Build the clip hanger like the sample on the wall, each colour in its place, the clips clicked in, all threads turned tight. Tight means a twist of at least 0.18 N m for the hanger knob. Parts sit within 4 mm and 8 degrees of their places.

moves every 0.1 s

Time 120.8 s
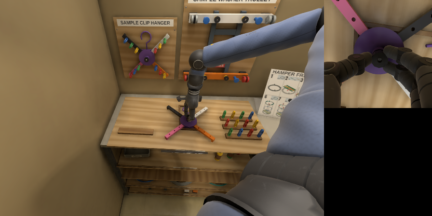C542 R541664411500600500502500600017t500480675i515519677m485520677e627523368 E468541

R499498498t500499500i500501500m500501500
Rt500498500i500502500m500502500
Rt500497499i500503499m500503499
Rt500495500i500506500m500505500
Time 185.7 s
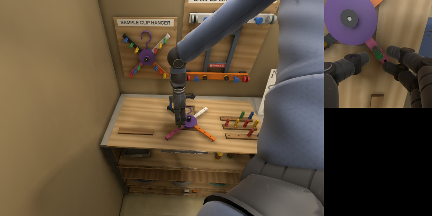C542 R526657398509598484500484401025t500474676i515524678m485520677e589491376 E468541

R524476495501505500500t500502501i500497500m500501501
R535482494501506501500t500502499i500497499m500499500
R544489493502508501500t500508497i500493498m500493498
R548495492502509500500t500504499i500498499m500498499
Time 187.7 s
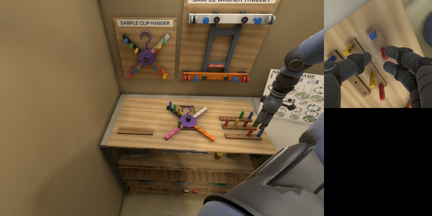C542 R630650384499600498437498422020t500478677i515520678m485521678e640472317 E468541

R516506496501503499500
R508505497
R503503498
R500501498
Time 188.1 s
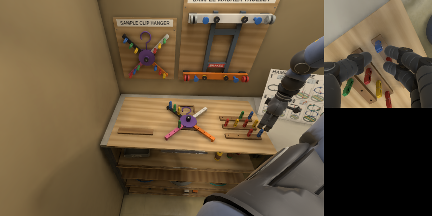C542 R635653383500600498435499424020t500478677i515520678m485521678e642473316 E468541

hold
hold
R499505499500501500500
R499511499500502500500
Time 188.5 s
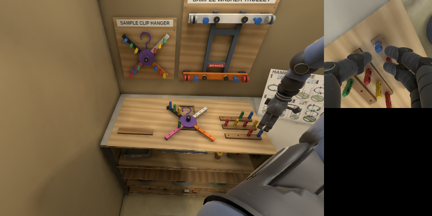C542 R635654383500600498435499424020t500478677i515520678m485521678e642474317 E468541

R499519499
R500524499t500505500i500496501m500497501
R500522499m500496501
R500515499t500505500i500495500m500496500
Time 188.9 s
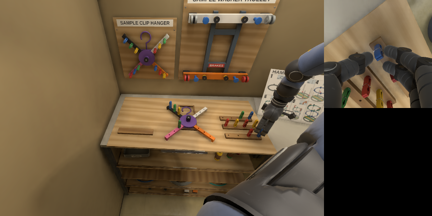C542 R634663383500600498434498425014t500481677i515518679m485519678e645481321 E468541

R499506499t500505500i500493500m500494500
Rt500505500m500494500
Rt500505500i500494500m500495500
Rt500500499i500499499m500494500
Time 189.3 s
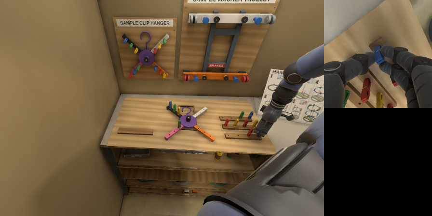C542 R634664383500600498434499425005t500486677i515514680m485513678e646482322 E468541

R500495499m500494499
R500489499t500508497i500491497m500496498
R499479498t500521491i500482493m500488494
R498472498t500531483i500474487m500481489
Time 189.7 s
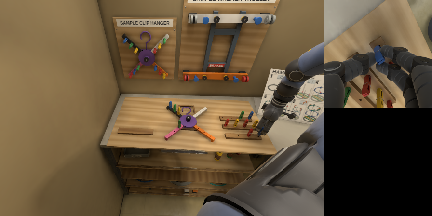C542 R634661383500600498434498425001t500487676i515513679m485507677e644479319 E468541

R492468499500499500500t500531482i500469484m500481489
R483467500499497500500m500485492
R472473501499495500500t500527484i500468483e489496512
R462481502498493501500i500467483e489502519
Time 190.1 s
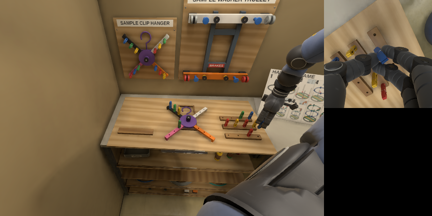C542 R629648384500600498436499423000t500491675i515514679m485500673e639470316 E468541

R451490503498491501500e491510527
R444496503498490501500
R440499502497490500500
R438500503498490500500
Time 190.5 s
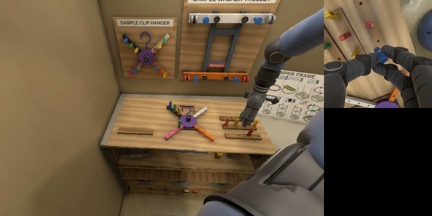C542 R605644386500600494449495414000t500491675i515514679m485500673e634469324 E468541

R438500503498489501500e486520543
R439500502498489501500e481519544
R439499503498489501500e477519545
R438499503498490501500e473519545
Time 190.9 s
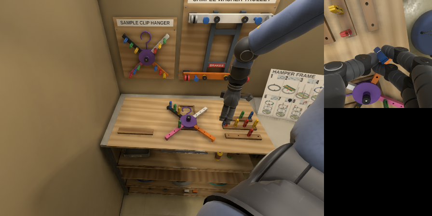C542 R578644388502600491463493407000t500491675i515514679m485500673e626472338 E468541

R438500503498490500500e466516546
R438500502498489500500e460514546
R438499502497489501500e455510543
R438499503498489501500e454511540
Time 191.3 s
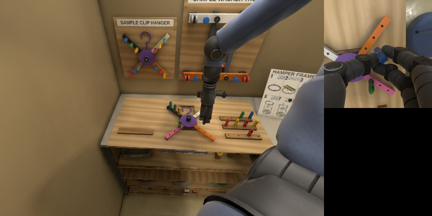C542 R552644390504599488479489403000t500491675i515514679m485500673e608473354 E468541

R438500503498489501500e462522539
R440501503498490500500t500526485i500467482e470531539
R447505502498491500500e473534537
R454509501499492501500e477536534
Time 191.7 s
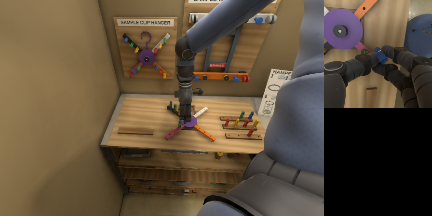C542 R528645392507599486494486401000t500491675i515514679m485500673e593480368 E468541

R464511501499494501500e479530528
R475512500499496500500e478522522
R486511499e484516515
R494509499
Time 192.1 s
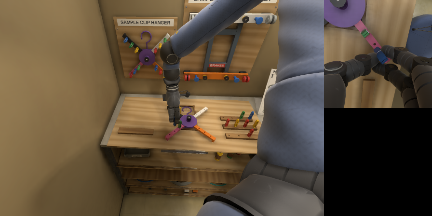C542 R516650392509598485500485401000t500491675i515514679m485500673e584487376 E468541

R498505499
hold
hold
R501503498
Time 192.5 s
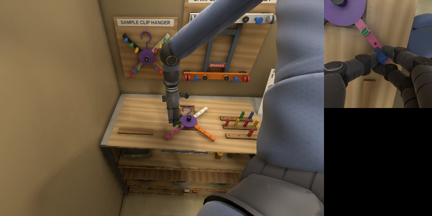C542 R516651393508599485500485401000t500491675i515514679m485500673e583488376 E468541

R503508499499500500500
R503514499498500500500t500526486i500466482
R502518499498500500500
R501519499
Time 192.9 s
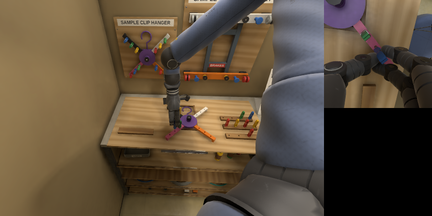C542 R517657393508598483500482402000t500491675i515514679m485500673e582492379 E468541

R500517498
R499515498
R499514498
R500512499500500500500t500529482i500469485
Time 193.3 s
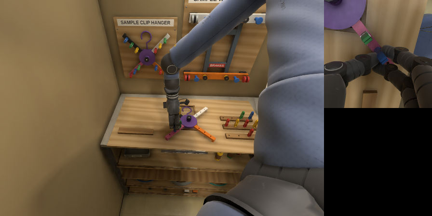C542 R517663393508598482500482402000t500491675i515514679m485500673e580495381 E468541

R500514498
hold
hold
hold
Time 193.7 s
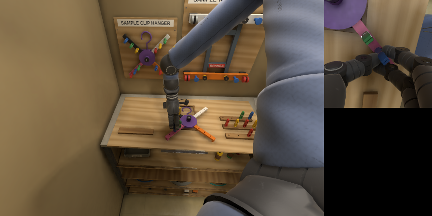C542 R517664394509598482500482402000t500493673i515516679m485500674e579496383 E468541

R500507497
R500502497t500526485
R500498497
R500494497
